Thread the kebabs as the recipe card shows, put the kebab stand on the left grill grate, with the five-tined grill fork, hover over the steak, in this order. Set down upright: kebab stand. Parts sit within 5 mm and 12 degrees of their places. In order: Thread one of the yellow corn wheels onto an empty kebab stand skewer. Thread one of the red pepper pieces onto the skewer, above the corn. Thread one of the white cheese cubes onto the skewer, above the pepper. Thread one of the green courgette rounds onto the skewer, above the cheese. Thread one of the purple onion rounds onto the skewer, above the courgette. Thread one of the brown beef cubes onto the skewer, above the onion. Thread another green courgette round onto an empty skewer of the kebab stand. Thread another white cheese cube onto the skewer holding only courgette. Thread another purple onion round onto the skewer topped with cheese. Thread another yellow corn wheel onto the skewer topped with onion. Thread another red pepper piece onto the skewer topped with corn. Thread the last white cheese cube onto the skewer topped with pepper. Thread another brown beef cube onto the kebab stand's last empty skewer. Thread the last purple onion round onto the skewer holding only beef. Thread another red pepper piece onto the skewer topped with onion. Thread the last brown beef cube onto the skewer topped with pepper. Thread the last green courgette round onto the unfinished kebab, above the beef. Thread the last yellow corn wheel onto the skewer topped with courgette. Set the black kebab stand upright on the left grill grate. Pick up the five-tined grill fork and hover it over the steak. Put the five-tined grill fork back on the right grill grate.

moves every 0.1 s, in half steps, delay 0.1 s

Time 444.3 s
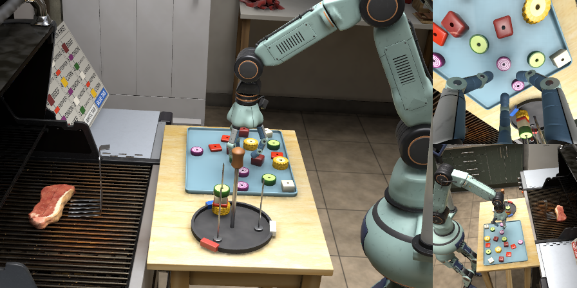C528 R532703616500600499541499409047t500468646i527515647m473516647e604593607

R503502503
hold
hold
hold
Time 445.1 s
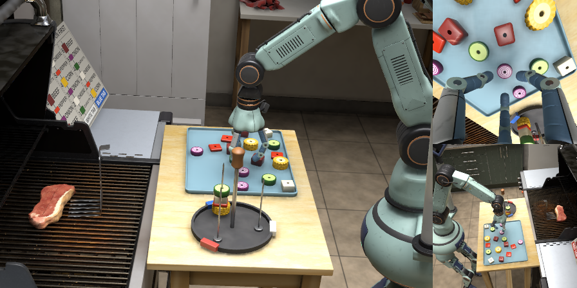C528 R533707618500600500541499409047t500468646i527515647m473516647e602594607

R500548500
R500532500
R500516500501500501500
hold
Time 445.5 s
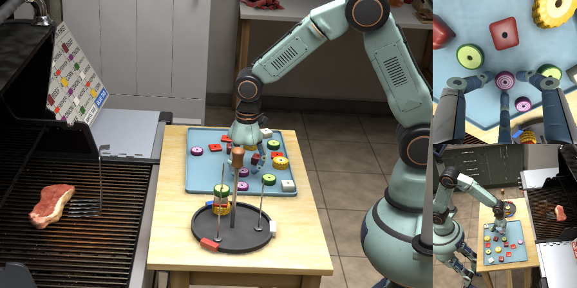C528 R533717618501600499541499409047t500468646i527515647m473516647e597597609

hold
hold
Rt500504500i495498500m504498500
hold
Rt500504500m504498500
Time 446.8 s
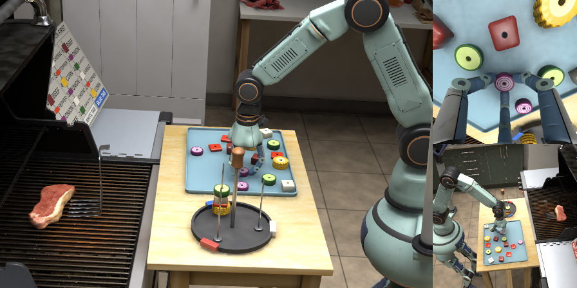C528 R533718618500600500541500409033t500474646i521512647m480512646e596597608

R500478500i493496497
R500454497
R499428493
R491418476
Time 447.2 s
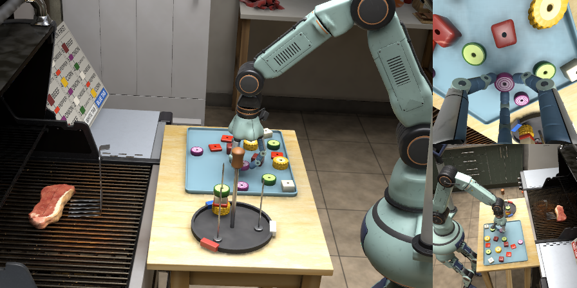C528 R533710618500600500541500409032t500475646i520512646m479512646e600595608

R483420450499498499500
R476428431t500506498i492495497m507496497
R474436420497498497500t500507497i491494496m508495496
R473442416496498498500m509495496
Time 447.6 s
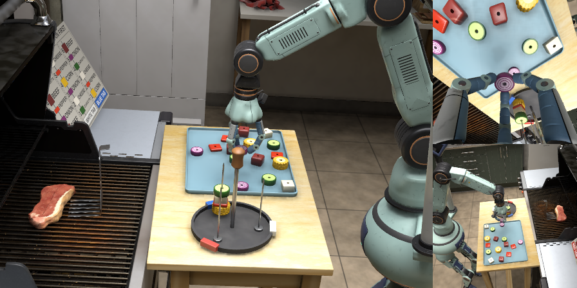C528 R529693606500600500541500409032t500475646i520512646m480512646e606592604

R471446414496498498500
R471446414
R470444413497498500500
R471446414496496498500
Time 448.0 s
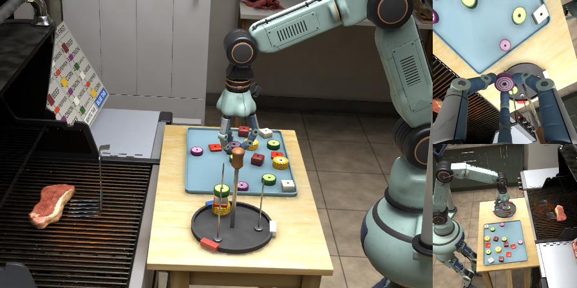C528 R523681587501600498543498410032t500475646i521512646m480512646e605592599

R475450422
R479460437
R484472454497500500500
R491484476
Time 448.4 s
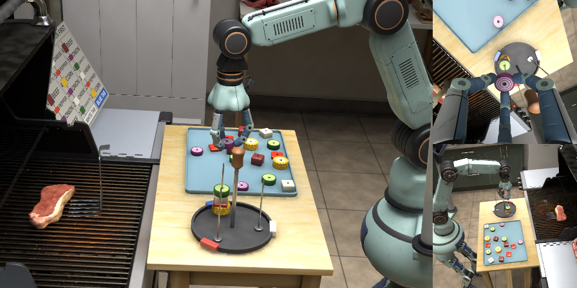C528 R518670571502600497544497410032t500475646i521512646m480512646e601594594

Rt500505499i494495498m505497498
hold
hold
Ri493496497
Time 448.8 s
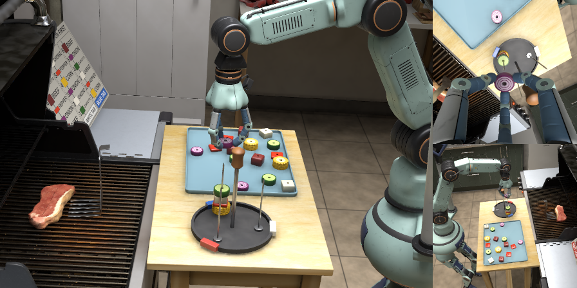C528 R518669569502600496544496410032t500475646i521511647m480512646e599595593

hold
hold
R500512500
R500526497
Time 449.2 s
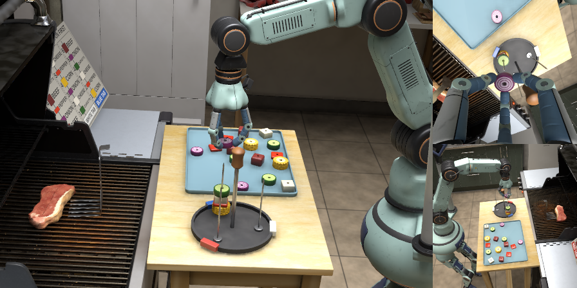C528 R518669569502600496544496410032t500475647i521512646m480512646e599595593

R500542497
R500552497
R499548499
R500540500
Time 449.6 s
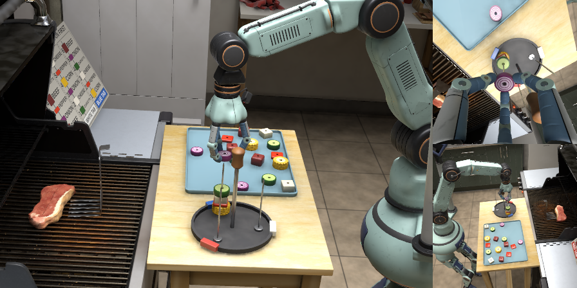C528 R517679568502600496544496410032t500475647i521512646m480512646e598596593

R501540501
R500544500
R500554500
R500562500
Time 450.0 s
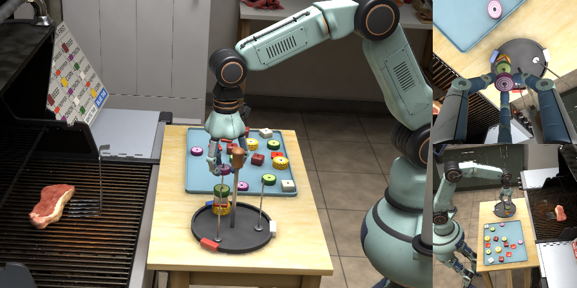C528 R517689568502600496544496410032t500475647i521512646m480512646e595597593

R500550500
R500532500
R503516500t500506498i494495498
hold
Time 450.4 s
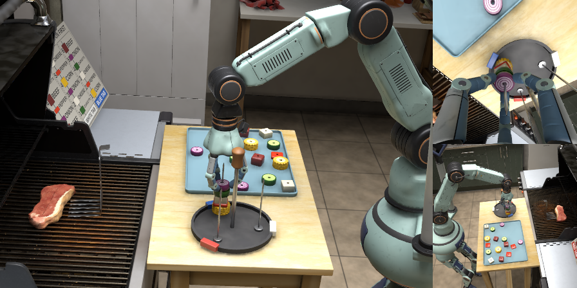C528 R517698568502600496544495410032t500475647i521512646m480512646e592599592

R500500500
Rm505497498
Rt500504498i495496498m504498499
Rt500501499i498499499m501499499
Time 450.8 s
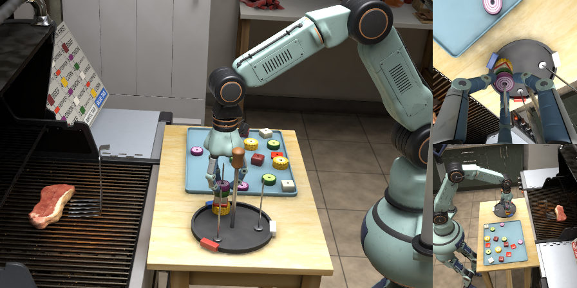C528 R517699568502600496544496410032t500475646i521512647m480512646e592599592

Rt500499500i501501500m499500500
Rt500497500i503502500m497502500
R500498500t500495500i504502500m496503500
hold
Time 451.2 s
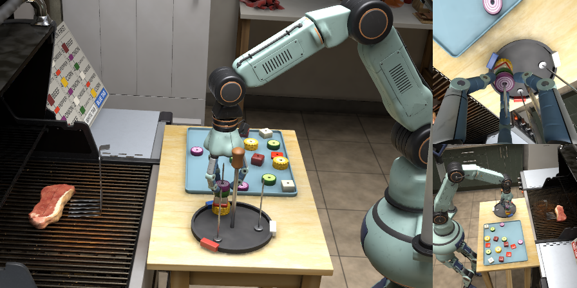C528 R517699568502600496544496410037t500473646i523513647m478513646e592599592

R500500500t500498500i504502500m497502500
hold
Ri501501499
Rm499500500
hold
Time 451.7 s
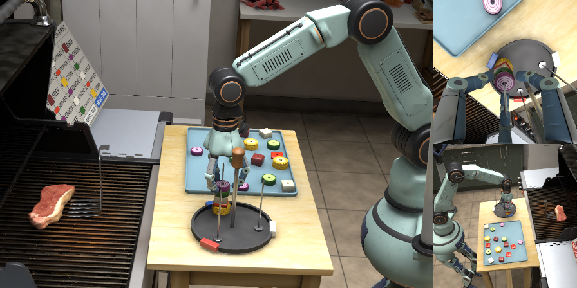C528 R517698568502600496544496410044t500470646i526515646m474515646e592599592

hold
R500484500t500498500i502501500m498501500
R500464500
R500438500
R499418501
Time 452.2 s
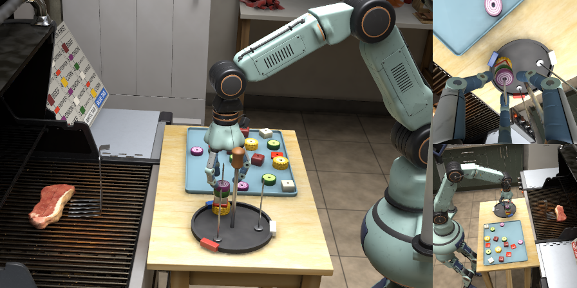C528 R518693568502600496544496410048t500468646i528516646m473516646e593598592

R498420510
R497436520500498500500
R496468540
R497498561501498499500
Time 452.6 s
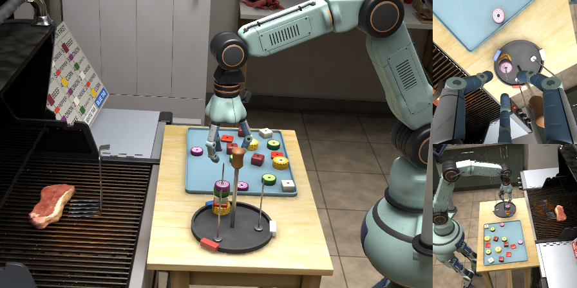C528 R517677572501600496545496411049t500468646i528516646m472516646e598596594

R501520582503496500500
R506532596501494501500
R511536602501494501500
R514538602503496500500
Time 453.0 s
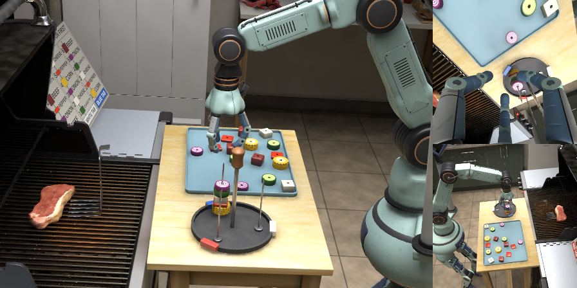C528 R517682590501600496548496412049t500468646i528516646m472516646e599595599

R514538602503496500500
R514538602504494502500
R517538602
R518538601503496500500
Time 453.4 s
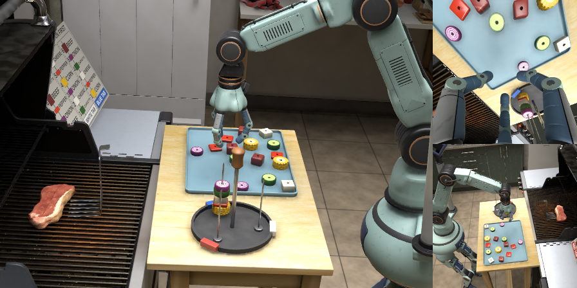C528 R520691613501600498551498414049t500468646i528516646m472516646e600595605

R514538599503494500500
R514540599
R516538595504496502500
R515532588504496502500
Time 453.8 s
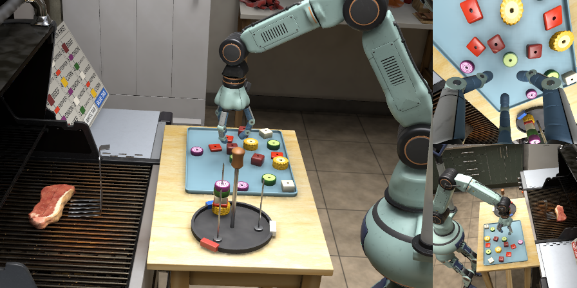C528 R523699635501600499554498416049t500468646i528516646m472516646e597597613

R512524565501496501500
R506516541
R501508518
R501502504
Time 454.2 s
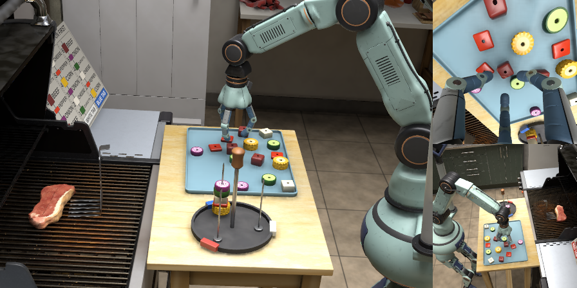C528 R525704648500600499556499417049t500468646i528516646m472516646e595600618

hold
hold
hold
R499510499501504499500
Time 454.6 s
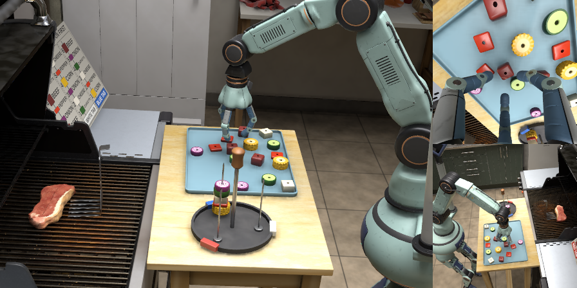C528 R526704648500600500556500417049t500468646i528516646m472516646e595600618

R499522499501506499500
R500534500500506500500
R500542500
R500538500
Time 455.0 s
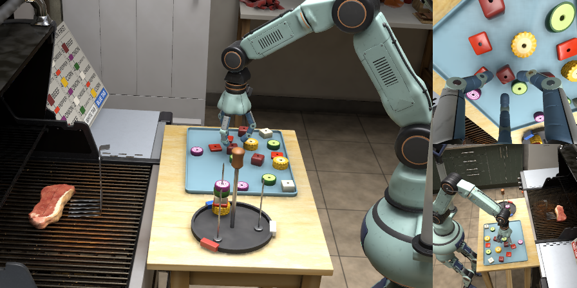C528 R525710648501600500552500415049t500468646i528516646m472516646e593601619

R500526500
R500512500
hold
hold
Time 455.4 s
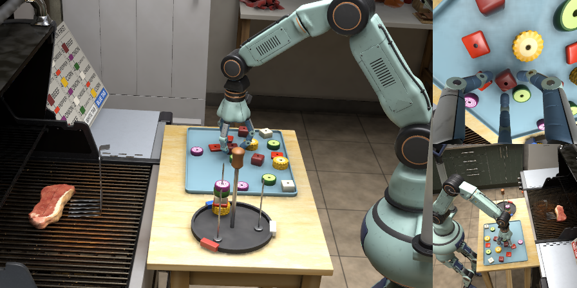C528 R525715648500600500552500415049t500468646i528516646m472516646e591603620

hold
Rt500504500i496498500m504498500
hold
Rt500504500m504498500
Rt500504500i496498500m504498500
Rt500504500m504498500
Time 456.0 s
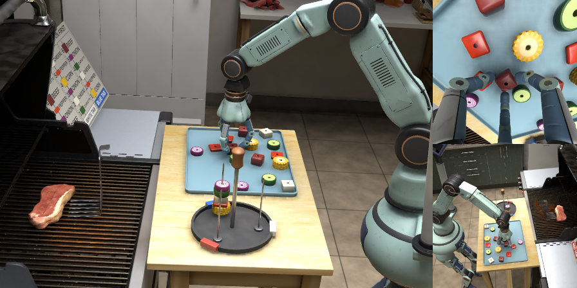C528 R525715648500600500552500415041t500472646i525514646m476514646e591603620

Rt500504500i497498500m504498500
Rt500501500i499500500m501499500
Rt500504498i495497498m505497497
Rt500507497i491495496m509494496
Rm510494496
R500492500
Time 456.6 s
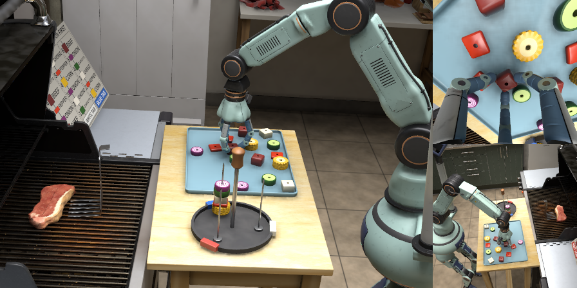C528 R525715648500600500552500415036t500474646i522513646m478513646e591603620

R500476500m508495497
R500452497
R499426490
R497418467500502500500
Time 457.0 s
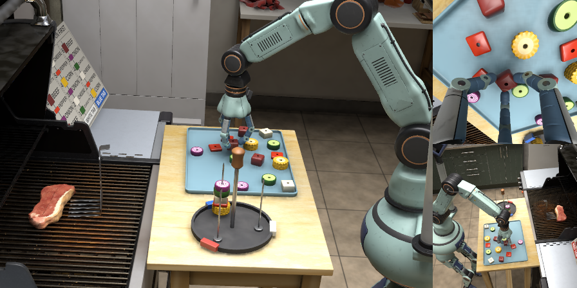C528 R525709648500600500552500415035t500474646i522513646m478513646e593601619

R493424438
R490436416499502499500
R488446406
R488452403497504500500
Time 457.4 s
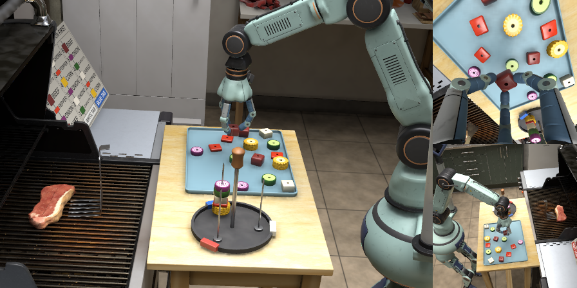C528 R524693636500600500551500414035t500474646i522513646m478513646e600596612

R489452401496504498500
R487454399
R487454399499504499500
R487454402497504500500
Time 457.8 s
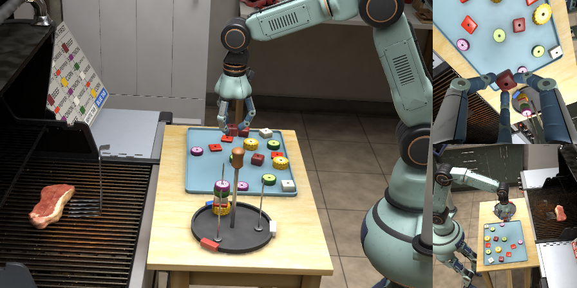C528 R522682614501600499549499413035t500474646i522513646m478513646e604593606

R488456403496504498500
R489454401
R489454401496502498500
R488456403496504498500
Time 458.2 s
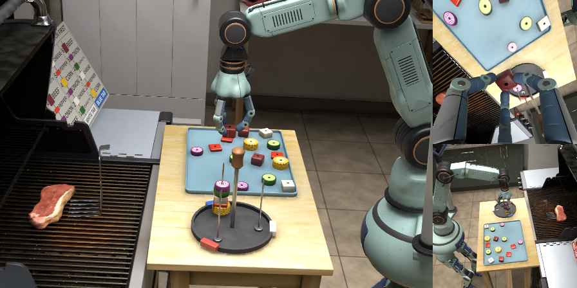C528 R520672592501600498547498412035t500474646i522513646m478513646e604593600

R488458409
R492466425
R494476448497502500500
R496486473
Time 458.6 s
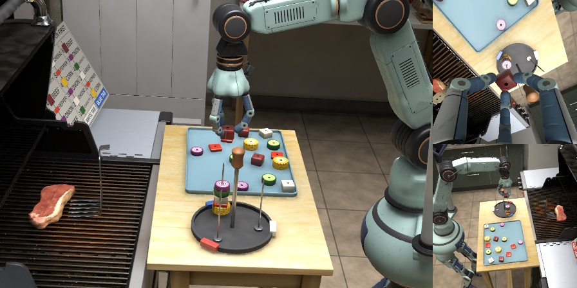C528 R518662572502600497545497411035t500474646i522513646m478513646e601594594

R499494490
hold
hold
hold
hold
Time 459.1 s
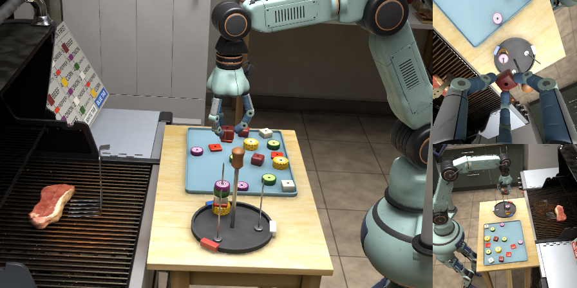C528 R518661569502600496544496410035t500474646i522513646m478513646e600594593

R499514501
R497530500
R496550501
R497562503
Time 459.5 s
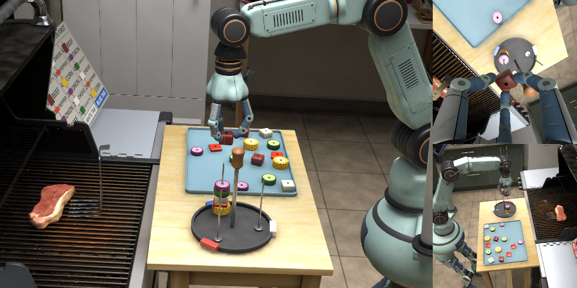C528 R517665569502600496544495410035t500474646i522513646m478513646e600595593

R499562501
R500554500
R500542500
R500538500
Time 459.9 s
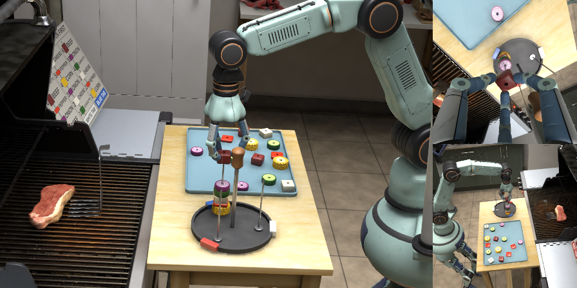C528 R517678569502600496544495410035t500474646i522513646m478513646e597596593

R500546500
R501556501
R501548501
R500534500
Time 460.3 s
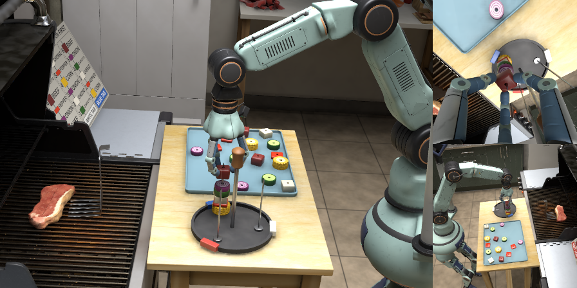C528 R517689569502600496544495411035t500474646i522513646m478513646e595597593

R500516500
hold
Rt500507498i493495498m508494497
hold
Rt500505498i495496498m506496497
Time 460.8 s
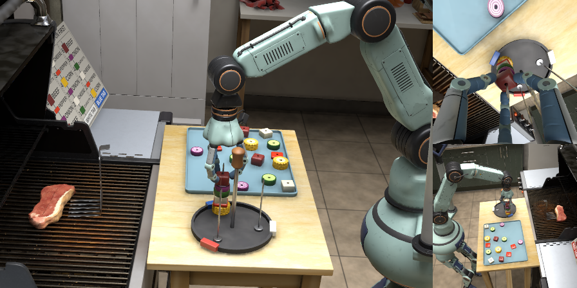C528 R517692569502600496544495410035t500474646i522513646m478513646e594598593

Rt500502499i498499499m502499499
Rt500499500i501501500m499501500
Rt500497500i503502500m497502500
Rt500496500i503502500m497502500
hold
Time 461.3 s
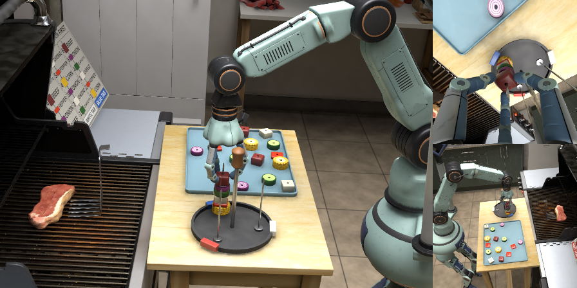C528 R517692569502600496544495410038t500473646i523514646m477514646e594598593

Rm498501500
Rt500499500i502501500m498501500
Rt500499500
hold
Rt500499500m499500500
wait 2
R500484500t500499500i501501500m499500500
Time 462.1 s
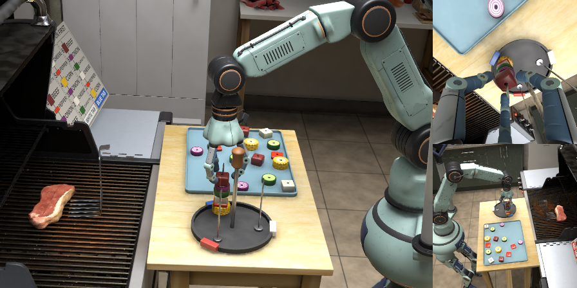C528 R517692569502600496544495410047t500469646i527516646m473516646e594598593

R501466501
R506442503
R514430509
R533446526
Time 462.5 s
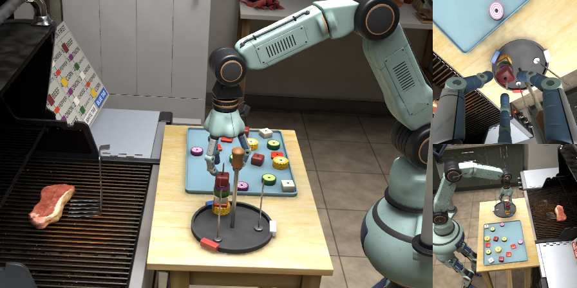C528 R517685570502600496544496410048t500468646i528516646m472516646e596597593

R551474542503502500500
R565502557
R572524567503502500500
R570542574
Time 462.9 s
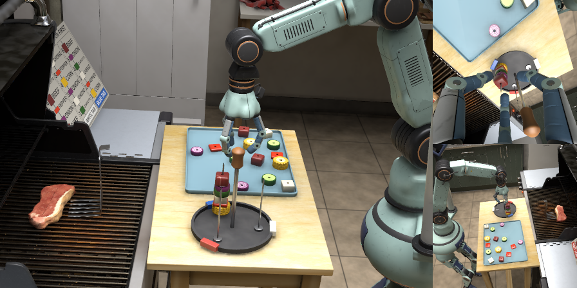C528 R527678578501600497544497410048t500468646i528516646m472516646e608591597

R562552574503502500500
R553560571
R548568568503502500500
R544566563
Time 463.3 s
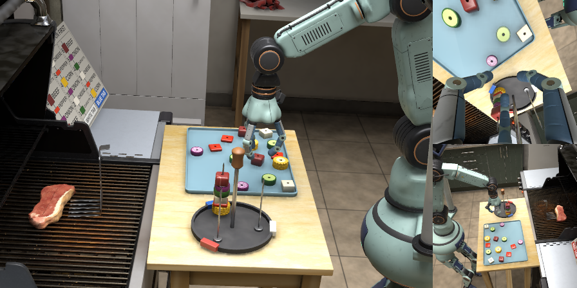C528 R541689595500600498542498409048t500468646i528516646m472516646e618587601

R539560559503502500500
R530546546
R519530529503500500500
R510514513503500500500
